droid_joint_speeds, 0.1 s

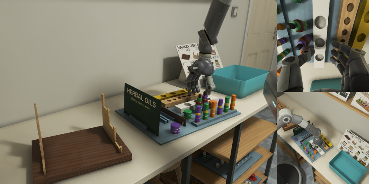R joints 54 48 -7 97 2 38 -40, 367 -498 80, 4 -3 -100, 79 -61 5, 52, tips 0 -39 176, 30 36 178, 0 36 178, -30 37 178. Torso joints 818. Base. Camera 297 629 475, 32 -89 -34, -94 -34 0

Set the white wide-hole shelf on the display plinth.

[0.00, 0.03, 0.01, 0.01, 0.02, -0.05, 0.01, 0.66, 0.000, 0.000, 0.000, 0.000, 0.000, 0.000, 0.000, 0.000, 0.000, 0.000, 0.000, 0.000, 0.000, 0.000, 0.000, 0.00]
